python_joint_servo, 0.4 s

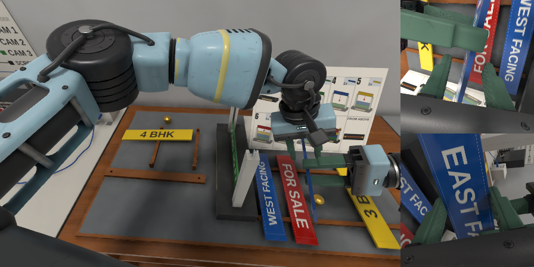R joints 94 63 -80 107 -40 49 15, 470 -161 199, 0 91 -42, -1 42 91, 54. L joints 126 0 -101 74 -69 59 69, 512 -149 214, 0 -42 -91, 0 91 -42, 40. Torso joints 413. Base. Head 15 46. Camera 188 21 560, 67 18 -72, 26 -97 0
right.servo_j([1.645, 1.106, -1.390, 1.862, -0.701, 0.847, 0.254])
right.gripper.move(0.054)
left.servo_j([2.198, -0.006, -1.763, 1.285, -1.197, 1.023, 1.205])
left.gripper.move(0.040)
torso.move(0.413)
base.move(0.000, 0.000, 0.000)
head.move(0.262, 0.803)

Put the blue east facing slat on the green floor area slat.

right.servo_j([1.644, 1.106, -1.389, 1.862, -0.700, 0.847, 0.252])
right.gripper.move(0.044)
left.servo_j([2.183, -0.019, -1.772, 1.273, -1.206, 1.010, 1.206])
